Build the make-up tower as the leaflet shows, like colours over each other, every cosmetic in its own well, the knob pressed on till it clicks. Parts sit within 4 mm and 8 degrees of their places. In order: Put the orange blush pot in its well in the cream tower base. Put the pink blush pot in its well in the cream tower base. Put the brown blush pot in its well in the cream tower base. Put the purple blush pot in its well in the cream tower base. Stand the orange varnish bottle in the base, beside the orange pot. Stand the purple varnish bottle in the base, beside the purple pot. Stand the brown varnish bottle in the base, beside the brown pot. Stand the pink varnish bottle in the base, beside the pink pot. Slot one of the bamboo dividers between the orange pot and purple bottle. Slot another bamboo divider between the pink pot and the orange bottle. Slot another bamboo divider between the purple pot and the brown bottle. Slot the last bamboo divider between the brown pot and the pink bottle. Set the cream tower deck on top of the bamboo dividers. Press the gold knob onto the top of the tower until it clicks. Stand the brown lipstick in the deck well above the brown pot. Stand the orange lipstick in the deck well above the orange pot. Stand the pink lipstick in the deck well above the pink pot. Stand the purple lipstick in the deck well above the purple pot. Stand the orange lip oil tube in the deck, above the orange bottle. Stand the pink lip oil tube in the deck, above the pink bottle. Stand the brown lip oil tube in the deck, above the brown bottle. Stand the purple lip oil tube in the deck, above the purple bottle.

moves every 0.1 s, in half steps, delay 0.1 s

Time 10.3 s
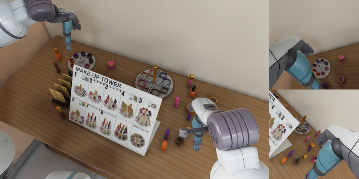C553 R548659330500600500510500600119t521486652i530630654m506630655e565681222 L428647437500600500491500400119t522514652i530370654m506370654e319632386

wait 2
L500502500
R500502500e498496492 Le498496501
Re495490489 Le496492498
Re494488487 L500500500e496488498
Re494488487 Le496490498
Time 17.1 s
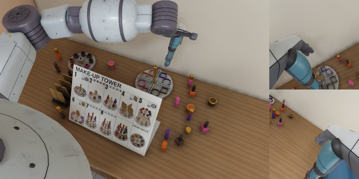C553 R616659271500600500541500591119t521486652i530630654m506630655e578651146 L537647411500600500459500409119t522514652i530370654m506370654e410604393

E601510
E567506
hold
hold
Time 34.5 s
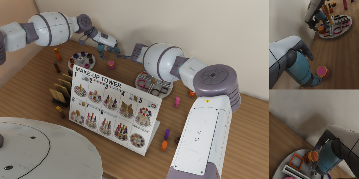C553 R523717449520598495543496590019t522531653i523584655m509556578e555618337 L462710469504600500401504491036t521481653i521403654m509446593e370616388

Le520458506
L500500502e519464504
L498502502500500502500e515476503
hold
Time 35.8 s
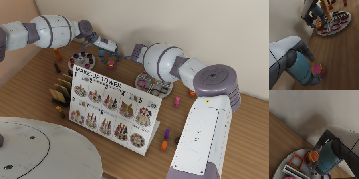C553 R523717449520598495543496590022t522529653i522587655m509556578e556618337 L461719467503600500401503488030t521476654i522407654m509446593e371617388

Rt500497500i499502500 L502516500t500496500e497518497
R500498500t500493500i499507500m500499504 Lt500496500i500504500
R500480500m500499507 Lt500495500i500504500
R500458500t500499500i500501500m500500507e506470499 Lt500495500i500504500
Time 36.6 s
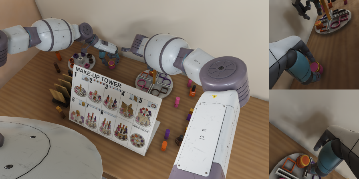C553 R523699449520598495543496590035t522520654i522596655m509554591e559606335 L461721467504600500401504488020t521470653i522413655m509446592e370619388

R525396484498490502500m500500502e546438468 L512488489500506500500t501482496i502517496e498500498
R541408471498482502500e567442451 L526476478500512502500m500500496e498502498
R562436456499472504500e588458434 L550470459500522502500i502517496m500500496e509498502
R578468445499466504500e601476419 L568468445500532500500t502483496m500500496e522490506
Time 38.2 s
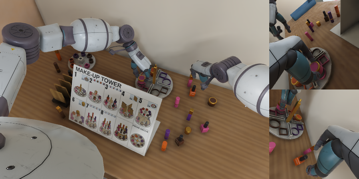C553 R580700409514598511455496589037t522518653i522597655m509554593e611607278 L506713429503600498419503559019t521469653i523415654m509444578e398621393

R580552442502466500500
R577548447502466500500
R559546459500474498500
R537538474500484498500
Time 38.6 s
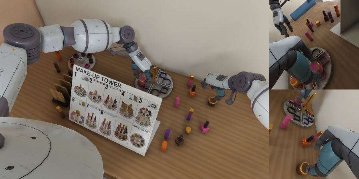C553 R596711398512598516435496576037t522518653i522597655m509554593e616622266 L507713429503600498419503559019t521469653i523415654m509444578e398621393

R516524490500492498500
hold
R500502500
hold
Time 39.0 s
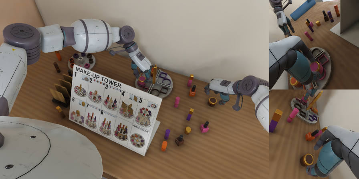C553 R597713398512598516433496574037t522518653i522597655m509554593e616624265 L506713429503600498419504558019t521469653i523415654m509444578e398621393

hold
L499502504
L496504509502500500500
L496508509
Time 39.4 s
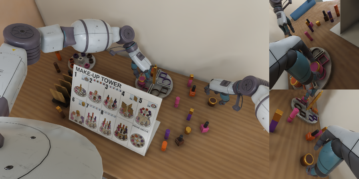C553 R597713397512598516433496574037t522518653i522597655m509554593e616624265 L506713430503600499419503559019t521469653i523415654m509444578e398621393

L497512505
L500516500
L500516500
L500516500
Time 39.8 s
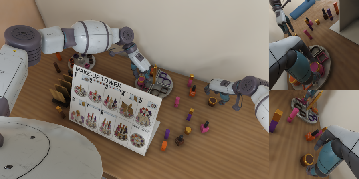C553 R597713397512598516433497574037t522518653i522597655m509554593e616624265 L506716430503600499419503558019t521469653i523415654m509444578e399623393

L500514500
hold
hold
hold
R500516500500502500500t500501500i500499500 Lt502484496i502515496
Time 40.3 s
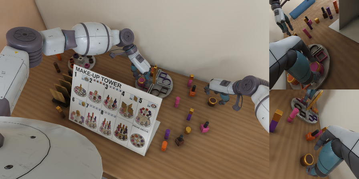C553 R597713397512598516433497574037t522518653i522597655m509554593e616624265 L506718431503600499419503558019t521469653i523415654m509444578e399624393

R500530498500504500500t499505500i500496500e498506502 Lt501493499i501507499
R500540498500504500500i500494500e497510507 L500500500t500501500i500500501
R502530500t500505500e497510505 Li500499500
R500520500t500504500i500494500 L500500500t500501500
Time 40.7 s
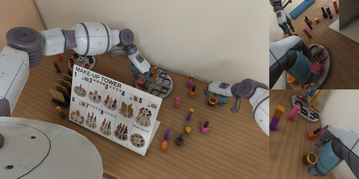C553 R597720397513598515435497576030t521523653i522592655m509554593e615626266 L506718430503600499419503558021t521470653i522413655m509444578e399624393

Rt500504500i501494500 Li500499499
Rt500504500i501494500 Lt500502500i500499500
Rt500504500i501494500 L498496500t500507500i499494500m500501502
Rt500504500i500494500 L492482500500498500500t500509500i499493500m500501507
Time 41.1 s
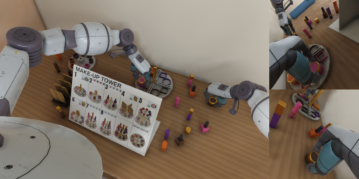C553 R597720397513598516435496576022t521527653i523585655m509554593e615627266 L506718430503600499419503558024t521473653i522411655m509445579e399624393

Rt500500499i500498500 L482466502498494500500t500502500i500498500m500499508e476474501
Rt501506499i501493498m500500498 L452458506496484499500t500501500i500498500m500500507e440468498
R500498498t501513497i502487496m500499496 L422462508492474500500t500503500i500496500m500500507e410466491
R498480498t502519496i503483495 L396476512490466500500t500505500m500501506e388478483
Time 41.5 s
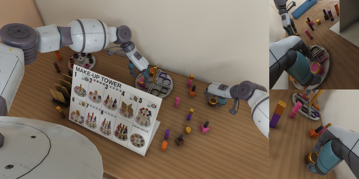C553 R597721397513598516435496576020t521528653i523582654m509554591e615627266 L497711431503600497413504550031t521477653i522406654m509445588e388618392

R494454501500498500500m500500496 L390484513490464500500e387482477
R485428505498492500500m500500496 L388496512490462500500m500500502e390490472
R475410507496482501500m500500496 L390500511490462500500m500500501e395488467
R460416513496472501500m500500496 L390504511488464502500e402490464
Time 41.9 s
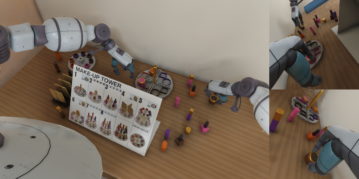C553 R594707398512598516430497572019t521528653i524582654m509554586e616621266 L475708434505600492403507525037t521481653i522403654m509445592e365615386

R445444512494464501500 L390508511488464502500e411494464
R438472515494460501500m500500496 L390508513488464503500e414492461
R440486517495460503500 L393506515491464504500e420490460
R438498515495460503500m500500497 L396510512491466504500e428494460
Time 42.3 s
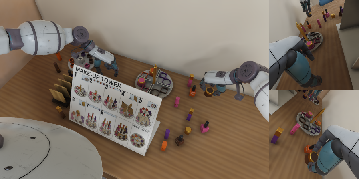C553 R583700400507599515414498551019t521528653i524582654m509554582e613621273 L452710436506599485400506499037t521481653i522403654m509445592e348613379

R438504515496460501500m500501498 L406514510491468504500e439498464
R440506515496460501500 L430516507493476504500e460500476
R440508515497460503500m500502498 L456520505495486503500
R440506515497462503500 L482514504
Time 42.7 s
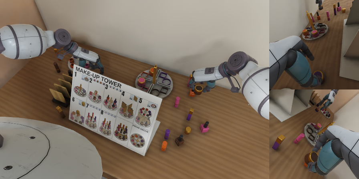C553 R570700403502599514403498525020t521528653i524582654m509555579e608625284 L437713437507598481402503482037t521481653i522403654m509445592e338613373

R440506515498462502500e465510558
R440506515498460500500e462506561
R440504515498460500500e460508560
R437508513498460502500e458512560
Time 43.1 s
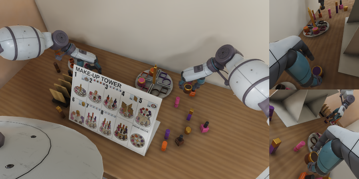C553 R557702406497599513400498498020t521528653i524582654m509556578e601627296 L437714437506598481402502481037t521481653i522403654m509445593e338613373

R440506515500460502500
R440506515500460502500
R439506513500462502500
R440506515502462502500e450504556
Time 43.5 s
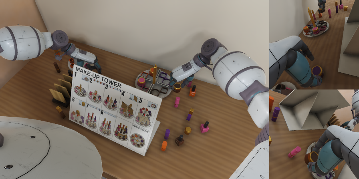C553 R546703408492599512404496473020t521528653i524582654m509556578e592630307 L437714437506598481402502481037t521481653i522403654m509445593e338613373

R440506515502460502500
R440508515502460502500
R439514513502462502500
R441522512504464501500
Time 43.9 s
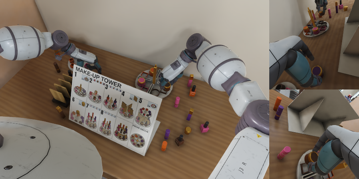C553 R532705411487598511417495445020t521528653i524582654m509556578e581631318 L437714437506598481402503481037t521481653i522403654m509445593e338613373

R447530511504466501500e446510544
R463536508502476500500
R478534505502486500500
R492522502
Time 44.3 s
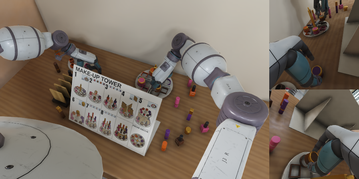C553 R524711413484598511428496431020t521528653i524582654m509556578e572634325 L437714437506598481402503481037t521481653i522403654m509445593e338613373

Rt503518496
hold
hold
hold
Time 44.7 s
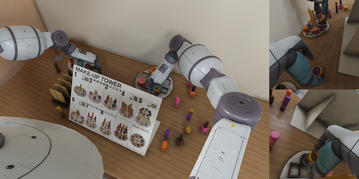C553 R524712413484598511429496430020t522528653i524582654m509556578e571635325 L437714437506598481402503481037t521481653i522403654m509445593e338613373

hold
hold
L498500500
hold
hold
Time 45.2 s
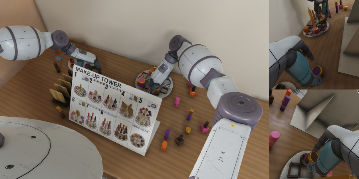C553 R524712413484598511428496430020t522528653i524582654m509556578e571635325 L437714437506598481402503481037t521481653i522403654m509445593e338614373

hold
R500504498502500500500
R501506496504500501500
R501512496
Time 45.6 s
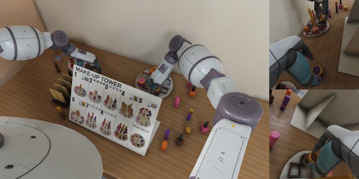C553 R524713413484598513429497430020t522528653i524582654m509556578e572635324 L436714437506598481402503481037t521481653i522403654m509445593e338614373

R502514498
R500518500
R500516500
R498514500
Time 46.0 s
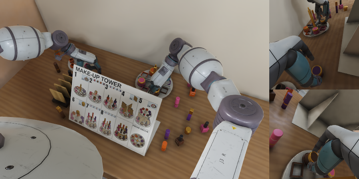C553 R524716413484598513429497430020t522528653i524582654m509556578e572637324 L437714437506598481402503481037t521481653i522403654m509445593e338614373

R500512500
hold
hold
hold
Rt502513497i501488497 L500516500500496500500t500498500i500501500
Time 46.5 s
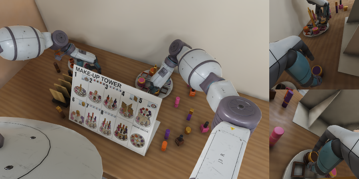C553 R524718413484598513428497430020t522529653i524582654m509556578e572638324 L436714437506598481402503481037t521481653i522403654m509445593e338614373

R500500500t500505499i500496499 L500530502500492500500t500495500i500505500
Rt500499500i500501500 L498538500t500495500
L500532500t500495500i500505500
Rt500499500 L500518500t500496500i501504500
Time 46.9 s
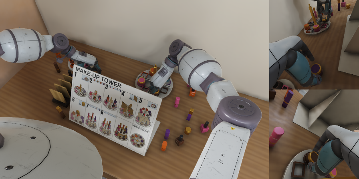C553 R524718413484598513428497430023t522527653i523584655m509556578e572638324 L436719437507598481403502478030t521477653i522407654m509445592e339616373

Ri500501500 Lt500496500i501504500
Rt500497500i500503500 L500500500t500496500i500504500
R500498500t500493500i499509500m500499504 Lt500496500i500504500
R504484501500504500500m500498509 Lt500495500i500504500
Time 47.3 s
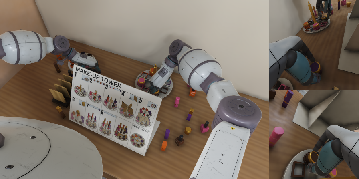C553 R524717413484598513429497430028t522524653i523588655m509556579e572638324 L436721437507598481403503478023t522472654i522412655m509445592e339617373

R513468501498510500500t500503500i499498500m500499514e517480492 Lt500495500i501504500
R527462500496522501500t500507500i500495500e529476484 Lt500499500i499500500
R536468498492530502500 L502496500t500494498i501506499m500500499
R543476499492536502500t500504500i500497500 L509482504t501487497i502513497m500501496
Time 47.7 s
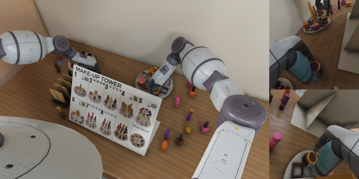C553 R528711413485598512420495440023t522527653i523587655m509555593e577634321 L436721437507598481403503478020t522470654i522413655m509445592e339617373

R543482501492538502500t500503500 L521466512500502500500t501483496i502518496e512478508
R545486501492538502500 L546452523500504500500m500500496
R545488499493538504500t500499500i500498500 L569448534500506500500t501483496i502517496m500500496
R545490499493538504500t500505500i501493499m500500498e538494465 L585452543500508500500m500500496
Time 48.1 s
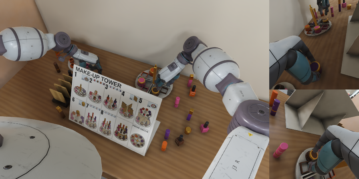C553 R536708413487599511408492461020t522529653i522586655m509555593e584634314 L443714440507598481402503479018t521469653i523415654m509446588e345613377

R545492501494538501500t500501500i500499500m500499500e536490468 L594456547500508502500m500500496
R545490501494538501500t500504500i501497500e536490466 L596462547500508502500m500500496
R543488501494538501500t499499500i499504500m500500501 L600462548502508500500
R543488499494538501500 L599466542502508500500m500500496e591516534
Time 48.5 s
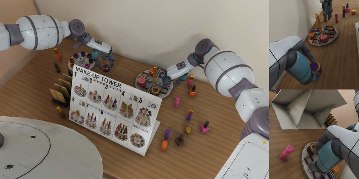C553 R546706413489599509401490491016t522532653i523582655m509554593e591632308 L464704451505598480401503486018t521469653i523415654m509446582e363613386

R543488499494538501500i499503500 L602464536502508500500e592514529
R545488499494538501500 L603464525502510500500e596506527
R543488501496538499500 L608462516502510500500t502482496m500498499e597494522
R545490499496538499500 L607464502502508500500e590490518
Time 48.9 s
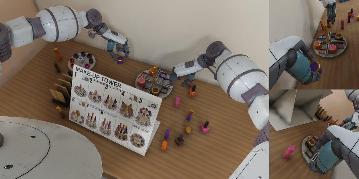C553 R555703413491599507402490518019t521531653i522585655m509554593e597630300 L485697457504598480400503493018t521469653i523415654m509445579e383614391

R543490499496538501500 L607462492502508500500e584488513
R543488499496538501500 L604460480502510500500e577484508
R543490499496538499500 L602464468500510500500e573484505
R543492499496538499500 L597466457500508500500e560480504
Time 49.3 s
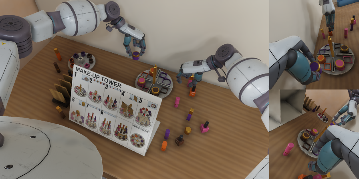C553 R564702413493600505411491544019t521531653i522585655m509554593e603626293 L506690453503598480400503499019t521469653i523415654m509444579e399611393

R543490501496538499500 L595466449502508500500e553478501
R541496499496536499500 L594474443502508500500e551482499
R537498500498532498500 L594482441500508498500e557486498
R528510498498524498500 L589510440500508498500
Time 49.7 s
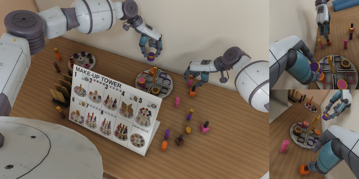C553 R572700413495600504423494563019t521531653i522585655m509554593e606622288 L523684444502598481400503504019t521469653i523415654m509444579e411608393

R518514500500516498500 L584536445500508498500
R508512500500508500500 L567570457500506500500e554540495
L547590472500504500500e548550494
L525598484e533558493
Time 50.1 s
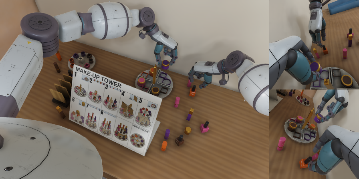C553 R575703412495600503430494571019t521531653i522585655m509554593e607622286 L539693434501598480400503509019t521469653i523415654m509444579e422615392

L510596492e523560493
L502576498e515548495
L500554500e509534496
L500526500e504516499
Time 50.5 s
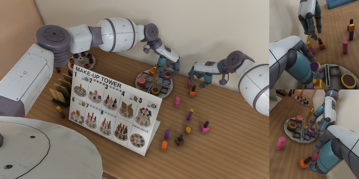C553 R575703413495600503430494571019t521531653i522585655m509554593e607622286 L541712432501598480401503510019t521469653i523415654m509444579e426625391

hold
hold
L500498500
hold
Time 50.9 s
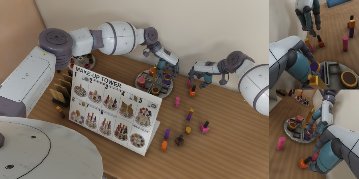C553 R575702412495600504430494571019t521531653i522585655m509554593e607622286 L541713432501598480401503510019t521469653i523415654m509444579e426625391

hold
L500502500
L500506498
L500512498
L500516498
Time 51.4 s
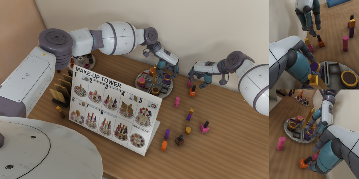C553 R575702413495600503430494571019t521531653i522585655m509554593e607622286 L541714432501598480401503509019t521469653i523415654m509444579e426626391

L500518500
L500516500
L500514500
L500512500
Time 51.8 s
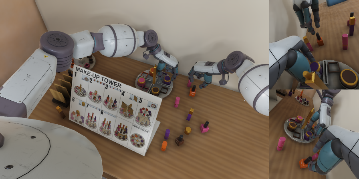C553 R575703413495600503430494571019t521531653i522585655m509554593e607622286 L541717432501598480401503510019t521469653i523415654m509444579e427628390

hold
hold
hold
R498504500500504500500 Lt502487497i502512497
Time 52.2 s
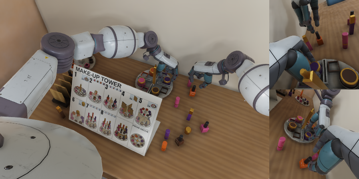C553 R575702413495600504430494571019t521531653i522585655m509554593e607622286 L541718432501598480401503509019t521469653i523415654m509444579e427629390

R498506500500510500500 L500500500t501496499i501504499
R498510500500514500500 Lt500501500i500499500
R498512502500514500500t500501500i500499500
R498522500500510500500t500504500i500496500 Lt500501500
